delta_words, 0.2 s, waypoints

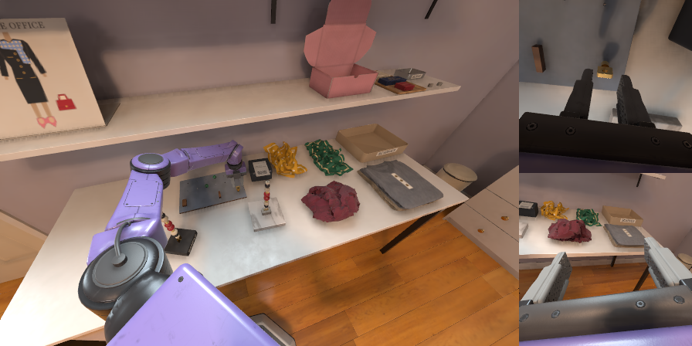R 530 382 -117, 3 12 99, 92 -38 2, 94. L -113 667 593, 0 100 0, 97 0 23, 33. Head 34 45. Camera 1541, 0 71 71, 100 0 0

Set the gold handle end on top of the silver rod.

R right 0 tipaway 0 L down 17 ccw 3
